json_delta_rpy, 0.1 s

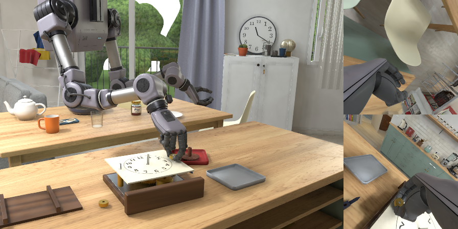R 605 -436 944, 0 1 -100, 88 -47 0, 17, tips 14 30 124, 22 62 126, 5 61 125, -11 40 60, -27 38 55. L 558 308 999, 84 55 4, -3 -2 100, 17, tips 15 -31 124, 22 -62 125, 5 -63 125, -12 -63 121, -32 -64 109. Base. Camera 891 -1374 1301, -29 93 -23, 95 31 2

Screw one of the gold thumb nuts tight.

{"right": {"position": {"x": 0.2, "y": -0.5, "z": 0.0}, "rotation": {"roll": 0.1, "pitch": 0.0, "yaw": -10.6}, "grip": 0.02}}
